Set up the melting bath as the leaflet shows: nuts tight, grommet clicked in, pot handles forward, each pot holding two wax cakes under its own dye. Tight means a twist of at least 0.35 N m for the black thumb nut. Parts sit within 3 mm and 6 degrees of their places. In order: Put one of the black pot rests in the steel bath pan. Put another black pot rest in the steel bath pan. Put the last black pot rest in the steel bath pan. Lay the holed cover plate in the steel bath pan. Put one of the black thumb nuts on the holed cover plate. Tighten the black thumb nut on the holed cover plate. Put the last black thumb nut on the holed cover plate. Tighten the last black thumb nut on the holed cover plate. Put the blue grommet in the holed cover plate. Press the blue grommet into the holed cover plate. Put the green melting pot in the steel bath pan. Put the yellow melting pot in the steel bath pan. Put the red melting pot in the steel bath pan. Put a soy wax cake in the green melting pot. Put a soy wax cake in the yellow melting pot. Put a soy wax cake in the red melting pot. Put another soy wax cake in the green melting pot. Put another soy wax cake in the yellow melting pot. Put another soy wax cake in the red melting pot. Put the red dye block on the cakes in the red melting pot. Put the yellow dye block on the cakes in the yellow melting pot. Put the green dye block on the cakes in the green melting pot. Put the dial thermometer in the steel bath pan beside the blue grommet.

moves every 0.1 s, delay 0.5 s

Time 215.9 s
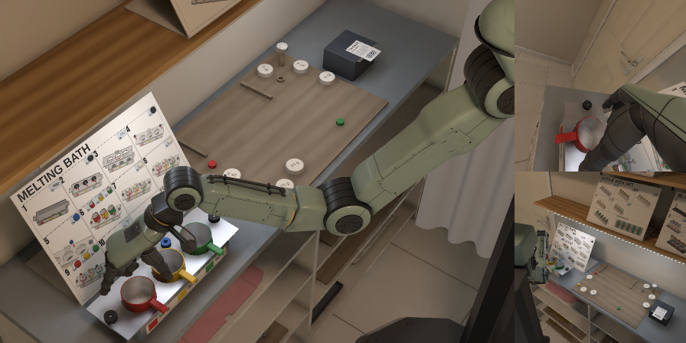C547 R432829482501600500403501474082t519488648i521625649m508553598r487549579e541797505

R517494537500503500500t500511500i500490500
R520497542500504500500t500511500i500490500
R521499545500504500500t500511500i500490500
R522500546500504499500t500511500i500489500
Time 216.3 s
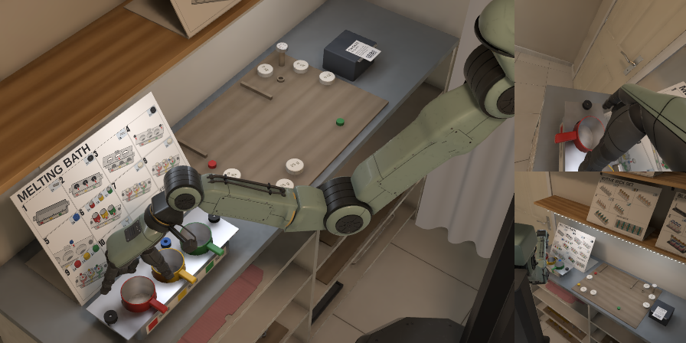C547 R432829483501600500403501474080t519489648i520624649m508552590r487549579e541798506

R522500546500504499500t500511500i500489500
R522500547501504499500t500502500i500495500
R522500547501504499500t501505500i501493500m500500499r500500499
R522500546500504499500t500498500i500499500m500501500r500500501
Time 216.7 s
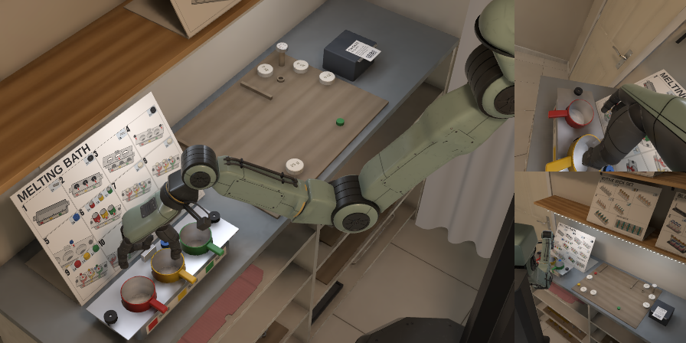C547 R440826498500600499402500479058t519504649i519610650m508552590r487549579e547803512

R522500547500505499500t500502500i500496500m500501500
R522500547501505499500t500506499i501493499m500500499r500499500
R522500546501504500500t501518498i502482498m500499496r500500497
R522500546500504500500t500501500i500501500m500499500r500500499
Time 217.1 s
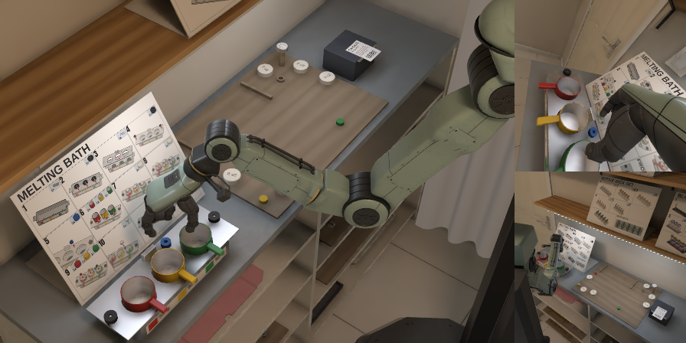C547 R450826518500600499401500485040t519516649i519598650m508552590r487549579e555808519

R522501546500504499500i499506501m500500502r500500501
R522501546501504499500r500500502
R521502546501504499500
R521505544500504499500
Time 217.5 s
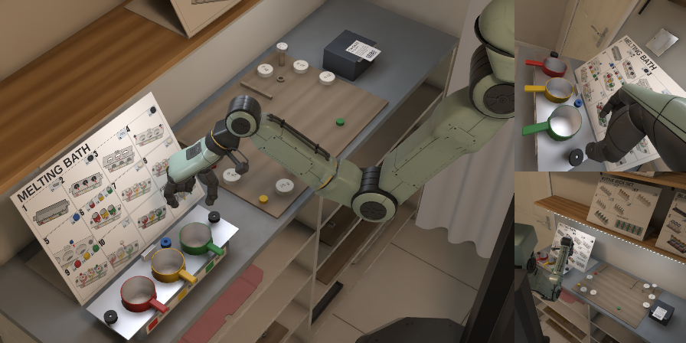C547 R460826538500600500400500492037t520517649i520593650m508553589r487548580e562811526

R521508543500504500500
R518510536501504500500
R512513524
R505511513
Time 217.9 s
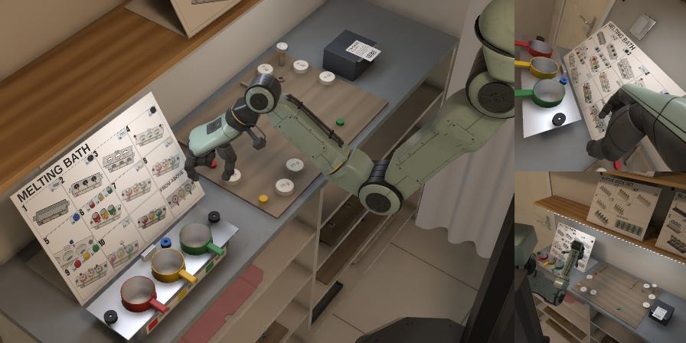C547 R470826558500600500400500498034t520520649i520593650m508552589r487548579e568812532

R501506505
R500501500500501500500
hold
hold
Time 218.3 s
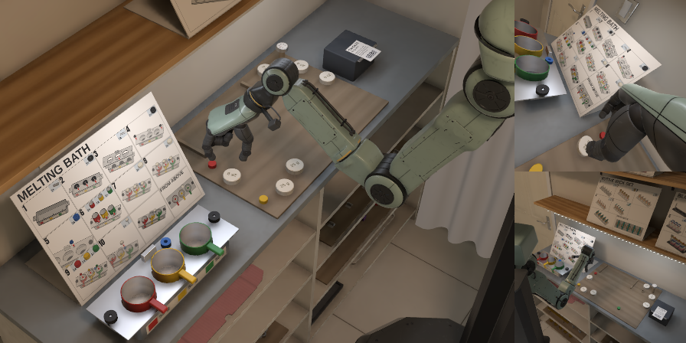C547 R480829576500600499400500504035t520519649i520594650m508552590r486548580e572813538

hold
hold
hold
R500512500
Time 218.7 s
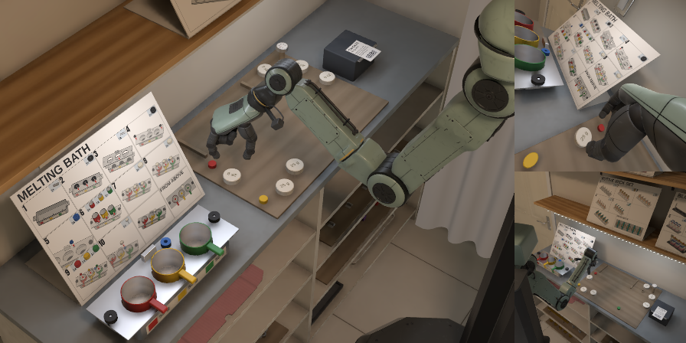C547 R481832580500600500400500505035t520519649i520594650m508552590r486548580e574813538

R499524500
R499532500
R500533500
R500527500
R500519500
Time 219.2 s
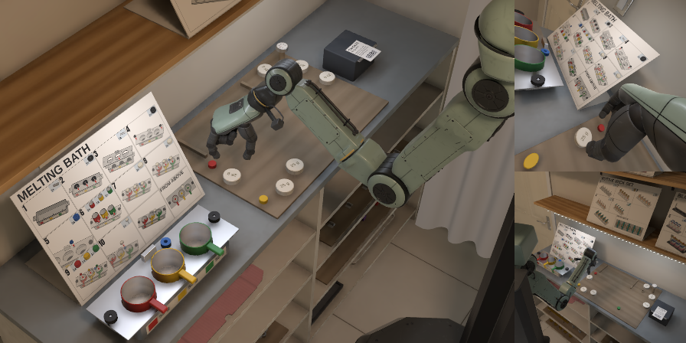C547 R481833580500600500400500505035t520519649i520594650m508552590r486548580e574813538

R500509500
hold
hold
R500500499t500503500i500498500
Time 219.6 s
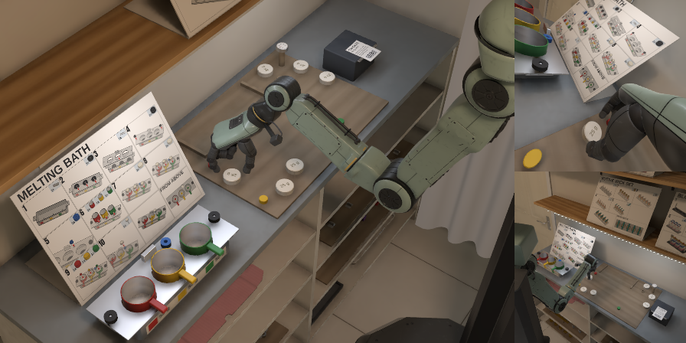C547 R481847580500600499400500505036t520519649i520594650m508552590r486548580e577815536

Rt500507500i500494500
Rt500510500i500491500
Rt500511500i501489500
Rt500511500i501489500
Rt500500499i500497499
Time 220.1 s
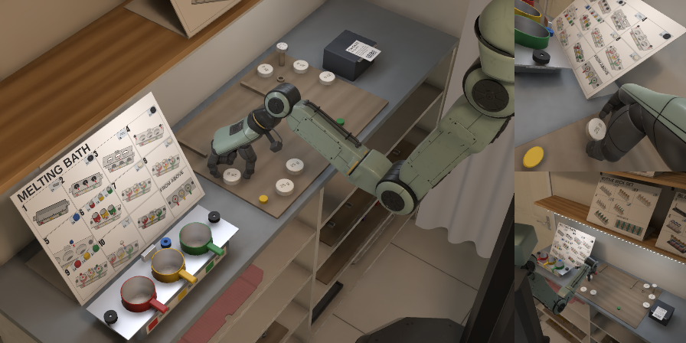C547 R481850580500600500400500505035t520519649i520594650m508552590r486548580e578816535

Rt500502499i500495499m500500497r500500497
Ri500495498m500499496r500500496
R500498500t501508499i501493499
R500487500m500500496r500500496
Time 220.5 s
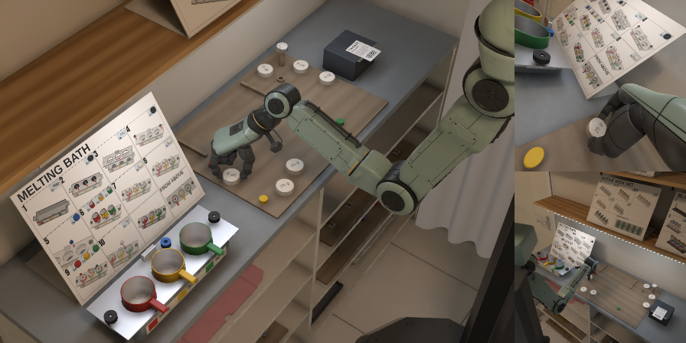C547 R481850580500600500400500505023t520527649i520586651m508552590r486548580e578816535

R500474498
R497465491t500506499m500500496r500501497
R494462483
R492466473i500493499m500501497r500501498
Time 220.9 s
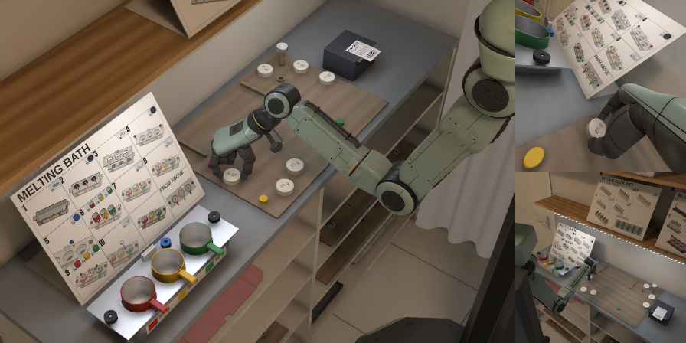C547 R481850580500600500400500505023t520526649i520585650m508552587r486548577e578816535

R489473464
R487481457
R486488453
R486494452
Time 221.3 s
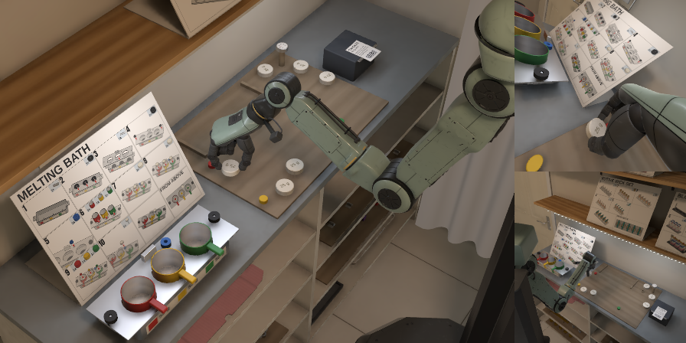C547 R480838577499600500400499505022t520527649i520585650m508552583r486549573e576815535

R485497451
R485499450
R485501451
R485503452
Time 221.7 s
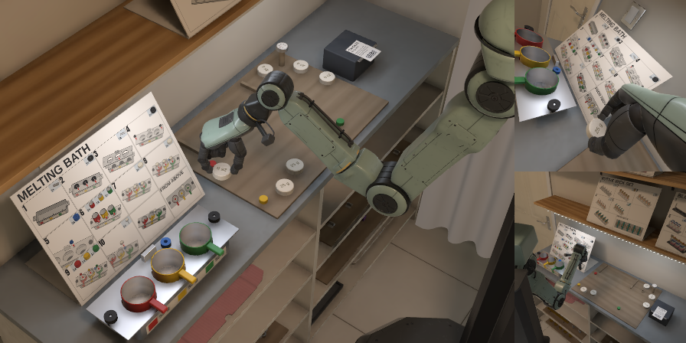C547 R475827561500600500400500505023t519527649i520585650m508553580r486550571e572814532

R486504454
R490505464
R493507475
R496505488
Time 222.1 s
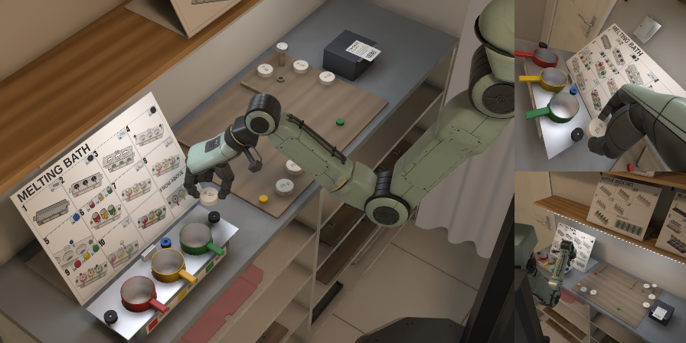C547 R468826539500600500400500505023t519527649i520585650m508553580r486550571e569814525

R499501497
hold
hold
hold
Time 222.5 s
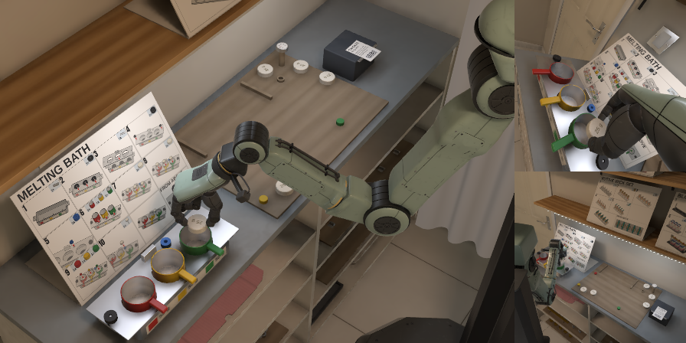C547 R462828521500600500400500505023t519527649i520585650m508553580r486550571e566814518

hold
hold
R500505500
R499508499
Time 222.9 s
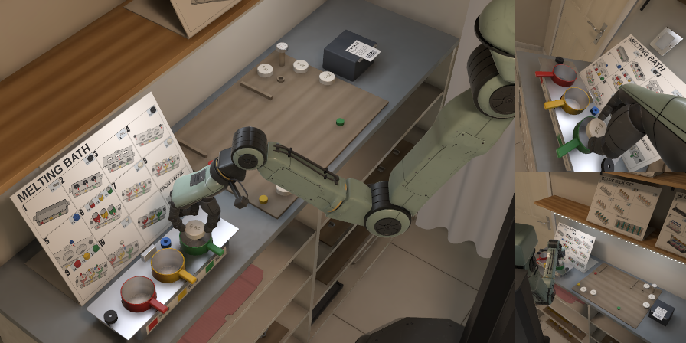C547 R461829519500600500400500505023t519527649i520585650m508553580r486550571e566814517

R499506499
hold
hold
hold
Rt500503500i500497500
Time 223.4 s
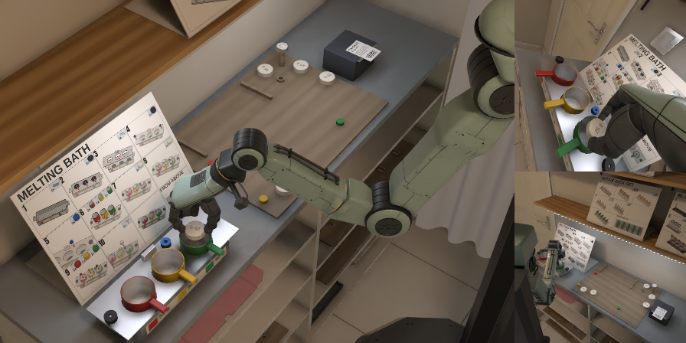C547 R461831519500600500400500505023t519527649i520585650m508553580r486550571e567814517

Rt501500500i500499500
Rt500499500i500501500
hold
Rt500499500i500501500
Rt500499500i500501500
Rt500495500i500505500
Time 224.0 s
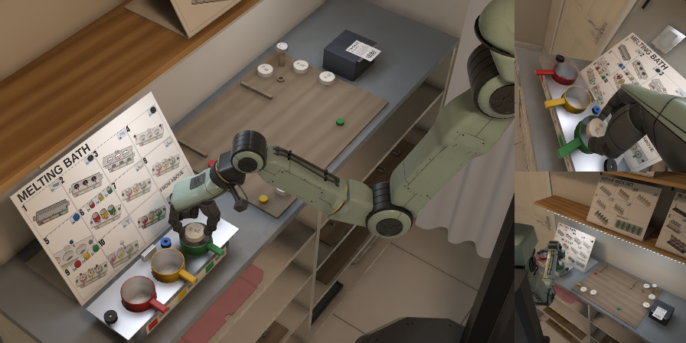C547 R461832519500600500400500505024t519526649i519585651m508553580r486550571e567814517

Rt500492500i500508500m500500503r500499504
Rt500491500i500509500m500499506r500499506
Rm500500507r500499506
Rm500500506r500500504
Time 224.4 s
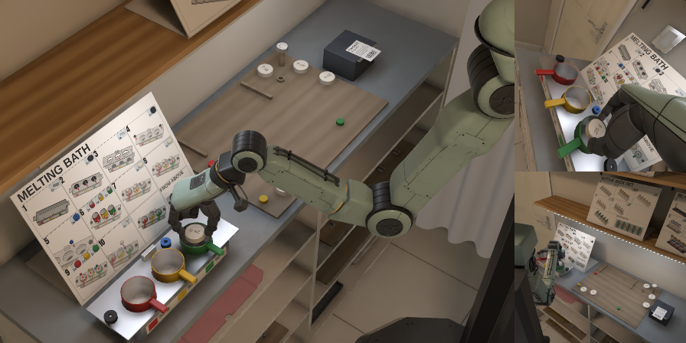C547 R461831519500600500400500505026t520525649i519586651m508553580r486550571e567814517

Rt500499500r500500503
hold
Rm500500501
hold
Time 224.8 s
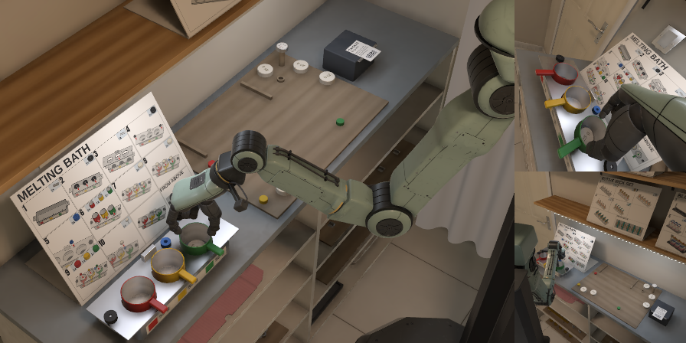C547 R461831519500600500400500505038t520517649i519595651m508552584r487548576e567814517

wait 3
R507493507t500503500i500497500
R515486515t500504499i500496499m500500499r500500499
R524486523t500501500i500499500m500499500r501500500
R531490530t500501500i500498500r501500500
R534495534i500501500m500500501r500500501
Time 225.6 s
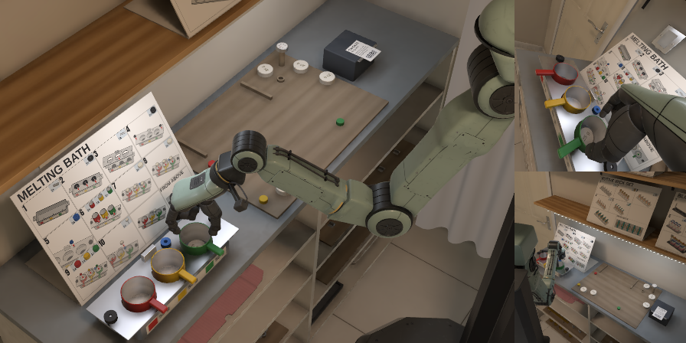C547 R461831519500600500400500505040t520515649i519596651m508553589r487548580e567814517

R535497535t500501500r499500500
R536499536
R536500536
R537500536
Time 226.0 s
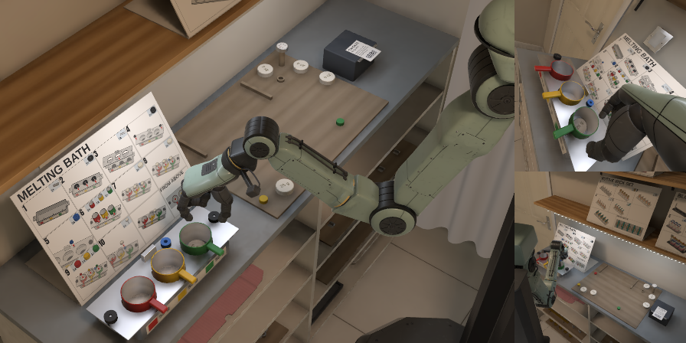C547 R469826527499600500400499505036t520518649i519594650m508552589r487548579e570815519

R537501537
R536503537i500499500
R535504536
R534507534
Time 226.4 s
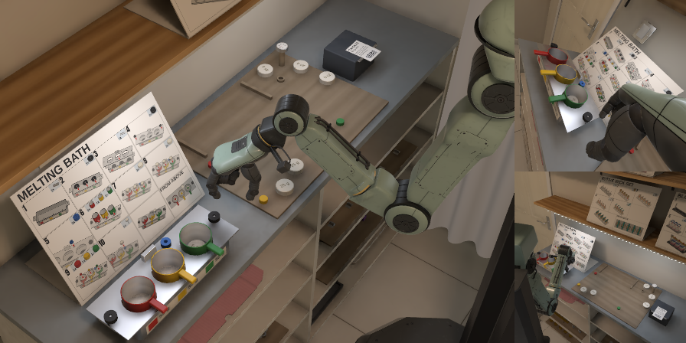C547 R485825542499600500400499505036t519518649i520594650m508552590r486548580e580818522

R532511532
R524514524
R514515514
R506511506
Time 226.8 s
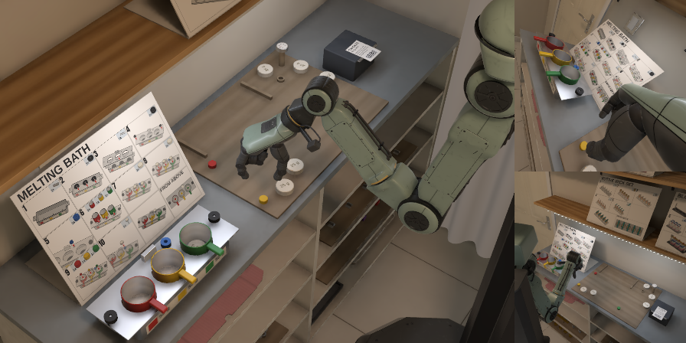C547 R501826557499600499400499505036t519518649i520594650m508553590r486548580e589820524

hold
hold
hold
hold
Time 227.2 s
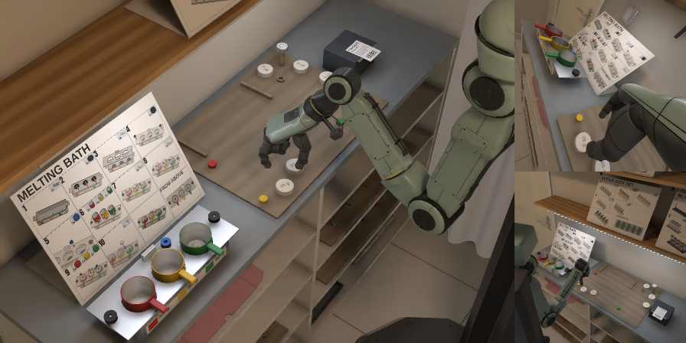C547 R513831569499600499400499505036t519518649i520594650m508553590r486548580e596821524

hold
hold
R500511500
R500524500
R500532500
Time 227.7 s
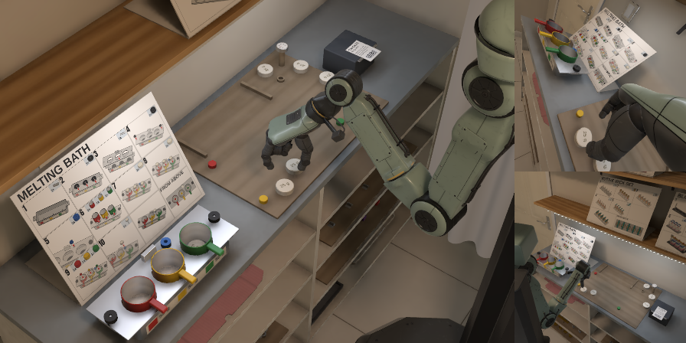C547 R514833570500600500400500505036t519518649i520594650m508553590r486548580e597821523

R500533500
R501527500
R501518500
R500509500
hold
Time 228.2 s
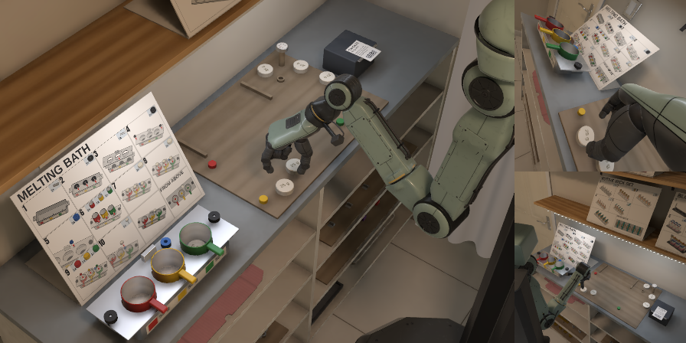C547 R514838570500600500400500505036t519518649i520594650m508553590r486548580e599822522

hold
hold
Rt500503500i500496500
Rt500507500i500493500
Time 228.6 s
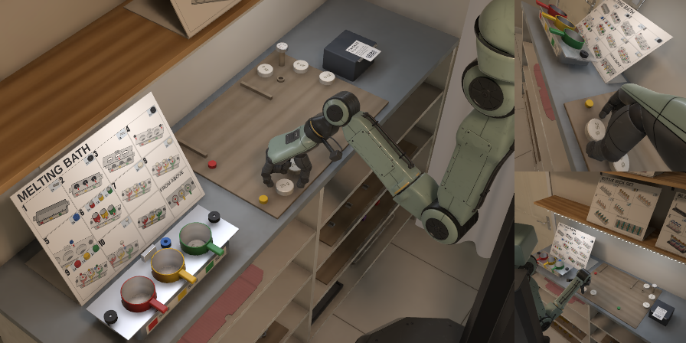C547 R514849570500600499400500505036t519518649i520593650m508553590r486548580e603822518

Rt500510500i500490500
Rt500511500i501489500
Rt500510500i501489500
Rt500500499i500497499
Rt500503498i500495498m500500497r500500497
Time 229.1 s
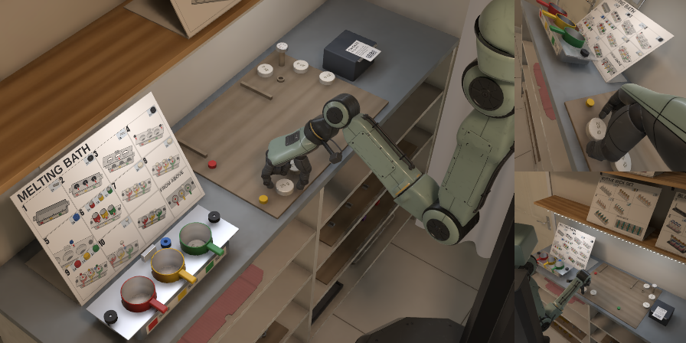C547 R514850570500600500400500505034t520519649i520592650m508553590r486548580e603822518

Rm500499496r500500496
R500493500t501508499i501493499
R499480499m500500496r500500497
R496469496m500500496r500500497
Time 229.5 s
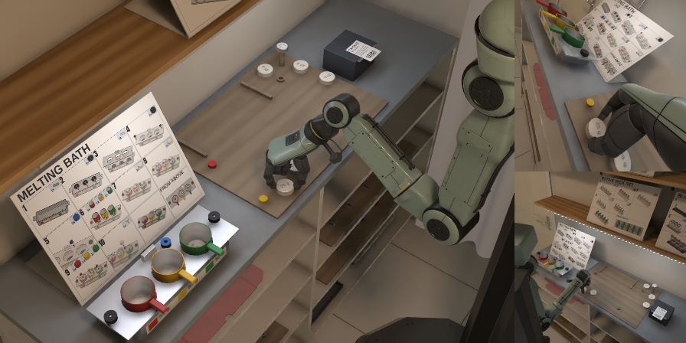C547 R514850570500600500400500505023t519526649i520585651m508553590r486548580e603822518

R491464490
R484465483m500500497r500501497
R478470476
R472477470
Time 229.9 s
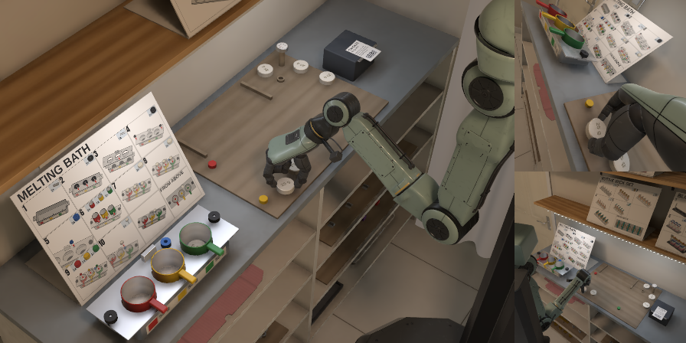C547 R514848570500600500400500505023t519526648i520584650m508552586r486548576e603822518

R468484467
R467491464
R466495463m500501499r500501500
R465497463
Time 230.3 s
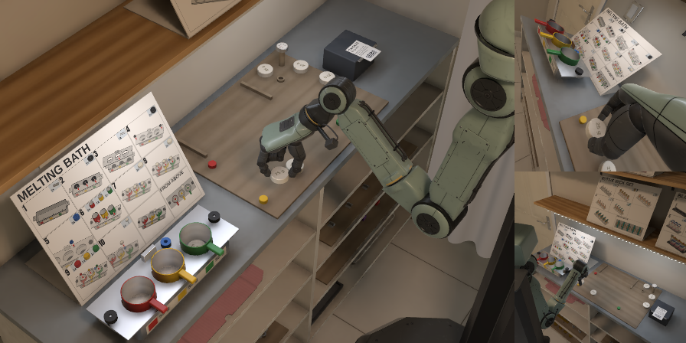C547 R509833565500600500400500505023t520526649i520584650m508552582r486549572e597821522

R465499462
R465500462
R465500462
R464500462
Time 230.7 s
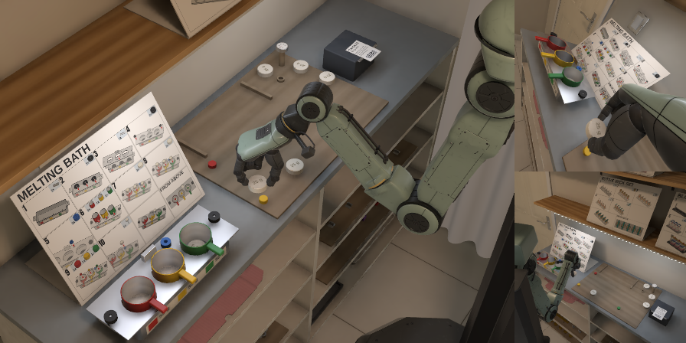C547 R495827550501600500400500505023t520526649i520584650m508552581r486549571e588820523

R465500462
R465500463
R465501463
R465501463
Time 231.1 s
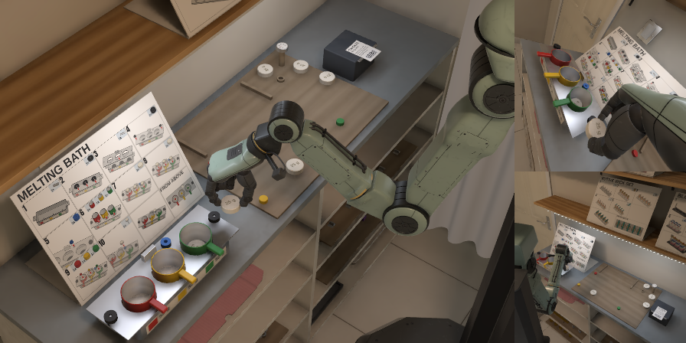C547 R479826534501600500400501505024t520526649i520584650m508553580r486550571e579818521

R466503464
R471505470
R479507478
R488506487
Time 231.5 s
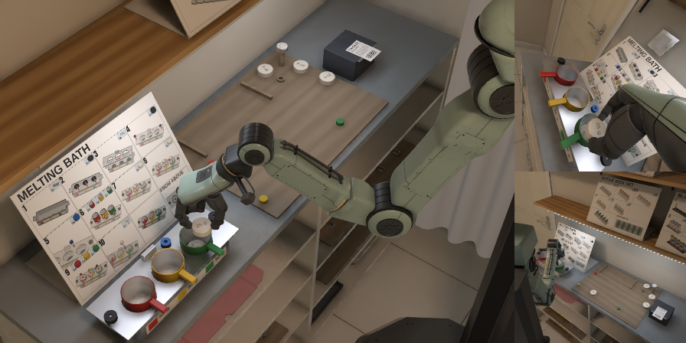C547 R463826517501600500400501505024t520526649i520584650m508553580r486550571e568814517

R495503496
hold
hold
hold
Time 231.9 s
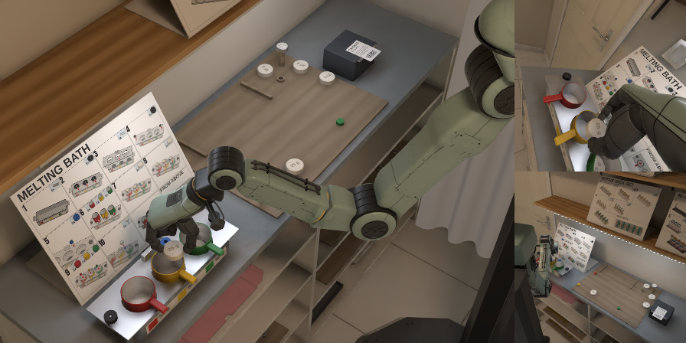C547 R449828503501600500400501505024t520526649i520584650m508553580r486550571e557809511

hold
hold
hold
R499504501
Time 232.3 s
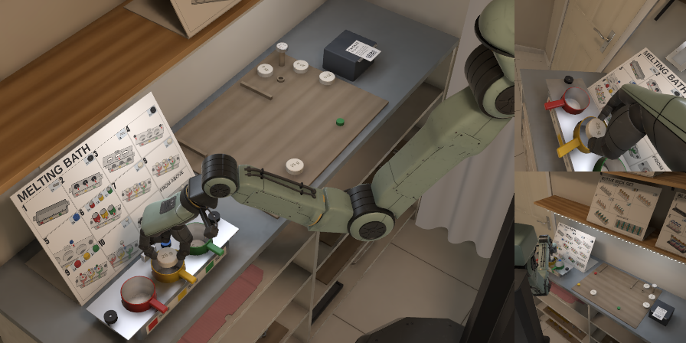C547 R447829501500600500400500505024t520526649i520584650m508553580r486550571e555808510

R498507501
R499506500
R500502500
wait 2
Rt500503500i500496500
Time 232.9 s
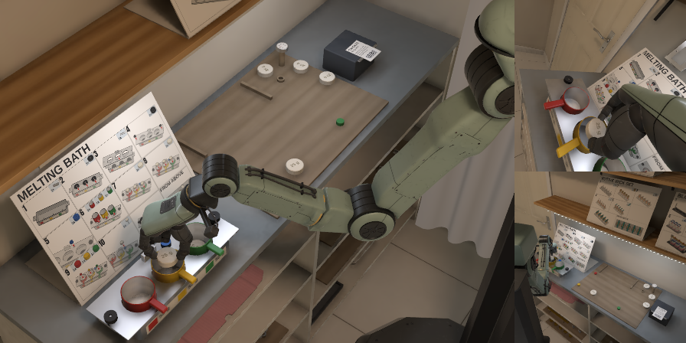C547 R446830501500600500400500505024t520526649i520584650m508553580r486550571e555808510

Rt501500500i500499500
Rt500499500i500501500
hold
Rt500499500i500501500
Rt500499500i500501500
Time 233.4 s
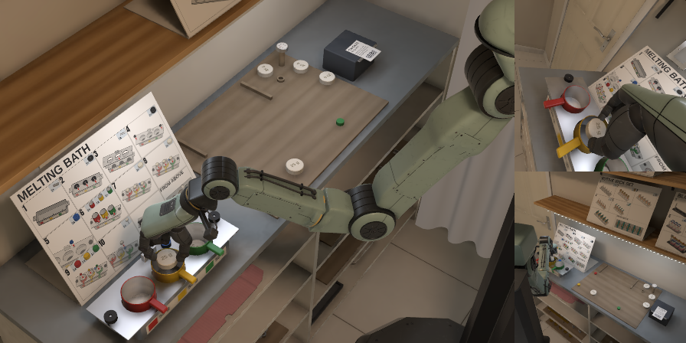C547 R446831501500600500400500505024t520526649i520584650m508553580r486550571e555808510

Rt500495500i500505500m500500501
Rt500492500i500509500m500499505r500499504
Rt500491500i500510500m500499506r500499506
Rt500495500m500500507r500499506
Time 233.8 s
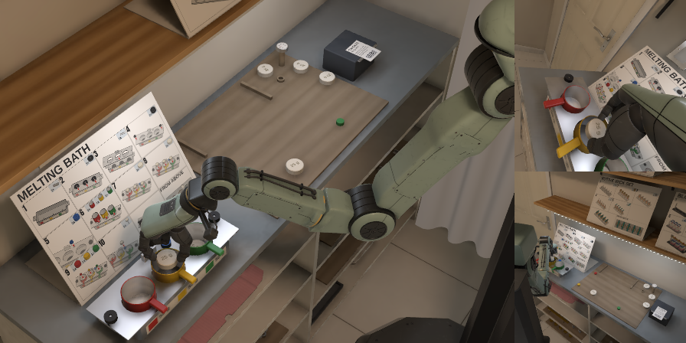C547 R446831501500600500400500505026t520524649i520586650m508553580r486550571e555808510

Rr500499504
Rm500500503
Rr500499502
Rr500500501
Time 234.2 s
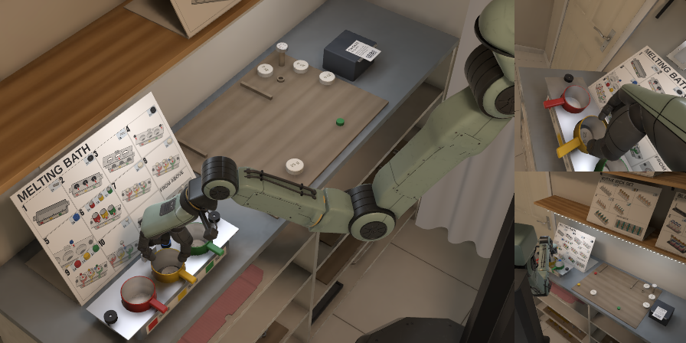C547 R446831501500600500400500505032t520520649i520590651m508553582r486550572e555808510

hold
hold
R507495498500502500500t500497500i500504500
R515491496500505500500t500493500i500507500
R522493494500509500500t500490500i500510500
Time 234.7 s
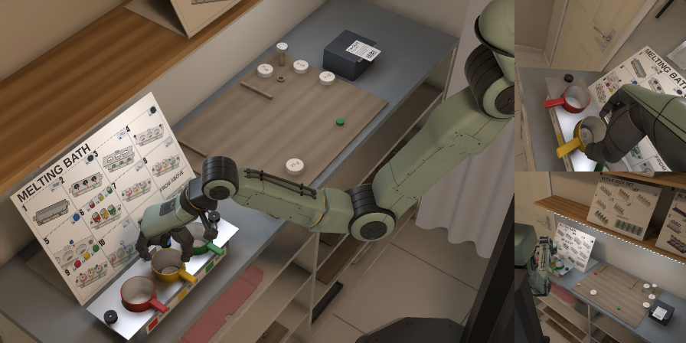C547 R446831501500600500400500505040t520515649i520597650m508552589r486548579e555808510

R527497492500511500500t500489500i500511500
R529500491500511499500t500488500i500511500
R528501491500511499500t500488500i500511500
R522506493501509499500t500489500i500510499
R514511496501506499500t500490499i500509498
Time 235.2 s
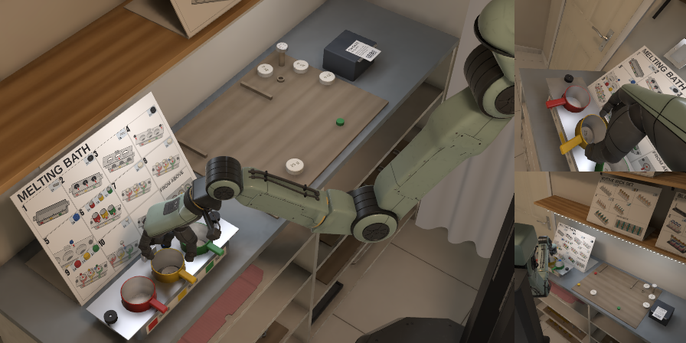C547 R449830500500600500400500509045t520513649i520600651m508552589r486548580e557809509

R507508498t500493498i500506498
Rt500496499
R500500500
hold
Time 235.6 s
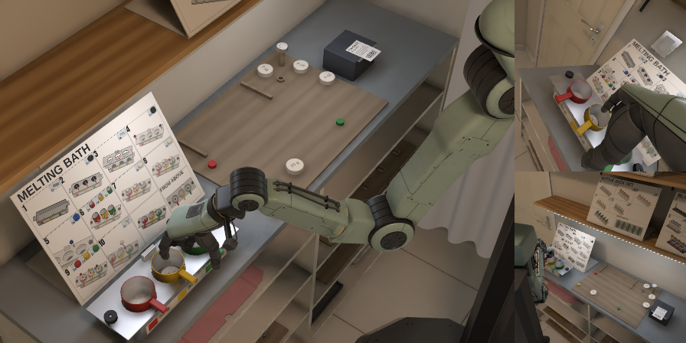C547 R461829496499600499403499526067t520498649i520615651m508552589r486548580e566813506

hold
Rm500500498r500500498
hold
hold
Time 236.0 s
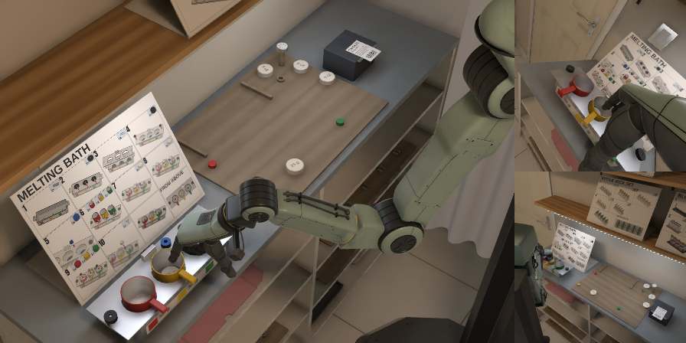C547 R465832495500600500405500531081t520487647i519622650m508552589r486548580e570815506

Rm500500498r500500498
hold
hold
Rm500500498r500499499
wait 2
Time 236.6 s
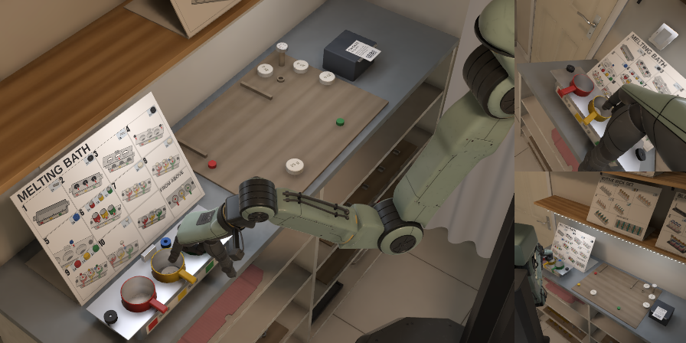C547 R465832495500600500405500531081t519487647i519622649m508552586r486549577e570815506

R500506500m500500498r500499499
R500512500
R500515500
R500514500m500499499r500500499
R500514500
R500514500r500500499
R500513500m499499499
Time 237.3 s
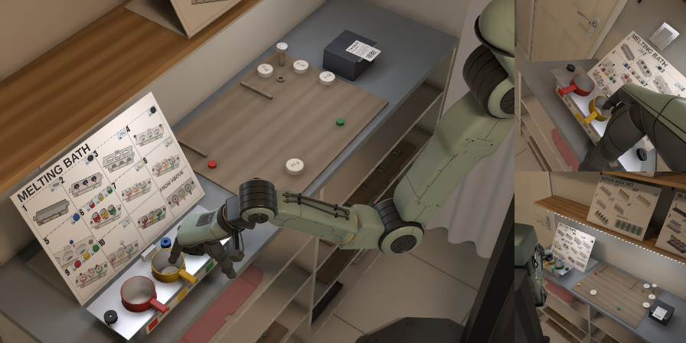C547 R465833495500600500405500531081t519487647i519622649m508552583r486547575e570815506

R500511500r500499499
R500511500
R500509500m499499499
R498505500r500500499
